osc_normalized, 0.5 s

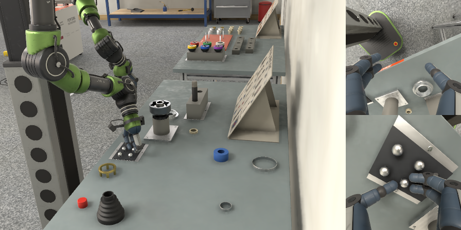R 233 -87 6, 0 0 -100, -52 86 0, 20, tips 0 -19 128, 12 18 131, -12 18 131. L 135 260 101, 0 0 -100, 65 76 0, 87, tips 0 53 145, 12 -51 147, -12 -51 147. Base. Camera 523 -1303 706, -11 91 -41, 99 9 -5

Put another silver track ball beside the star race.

[0.000, 0.000, 0.000, 0.000, 0.000, 0.000, 0.90, 0.000, 0.007, -0.002, 0.000, -0.050, 0.000, 0.000, -0.051, -0.001, 0.000, 0.000, 0.000, 0.000, 0.000, 0.000, -0.39, 0.000, 0.000, 0.000, 0.000, 0.000, 0.000, 0.000, 0.000, 0.000, 0.000, 0.000, 0.000]
